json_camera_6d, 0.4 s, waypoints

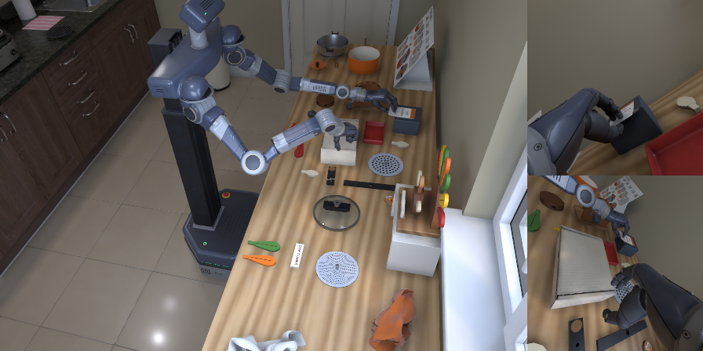R 325 -129 1749, 14 67 73, 73 -57 39, 49, tips 15 15 124, 24 79 126, 7 79 125, -10 41 66, -21 39 60. L 585 -300 1974, 74 61 28, -59 39 70, 9, tips 15 -35 124, 24 -56 126, 7 -61 126, -10 -40 66, -21 -39 60. Base. Camera 1279, -8 -72 -69
{"right": {"position": [0.325, -0.129, 1.749], "rotation": [-0.675, -0.474, 0.566, 0.725, -0.569, 0.389], "gripper": 0.049, "thumb": [0.015, 0.015, 0.124], "index": [0.024, 0.079, 0.126], "middle": [0.007, 0.079, 0.125], "ring": [-0.010, 0.041, 0.066], "little": [-0.021, 0.039, 0.060]}, "left": {"position": [0.585, -0.300, 1.974], "rotation": [-0.320, 0.686, -0.654, -0.595, 0.392, 0.702], "gripper": 0.009, "thumb": [0.015, -0.035, 0.124], "index": [0.024, -0.056, 0.126], "middle": [0.007, -0.061, 0.126], "ring": [-0.010, -0.040, 0.066], "little": [-0.021, -0.039, 0.060]}, "base": [0.000, 0.000, 0.000]}

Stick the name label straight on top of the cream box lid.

{"right": {"position": [0.326, -0.129, 1.749], "rotation": [-0.675, -0.474, 0.566, 0.725, -0.569, 0.388], "gripper": 0.049, "thumb": [0.015, 0.015, 0.124], "index": [0.024, 0.079, 0.125], "middle": [0.007, 0.079, 0.125], "ring": [-0.010, 0.041, 0.066], "little": [-0.021, 0.039, 0.059]}, "left": {"position": [0.585, -0.301, 1.974], "rotation": [-0.321, 0.685, -0.654, -0.595, 0.391, 0.702], "gripper": 0.001, "thumb": [0.015, -0.040, 0.124], "index": [0.024, -0.052, 0.125], "middle": [0.007, -0.059, 0.125], "ring": [-0.010, -0.041, 0.066], "little": [-0.021, -0.039, 0.060]}, "base": [0.000, 0.000, 0.000]}
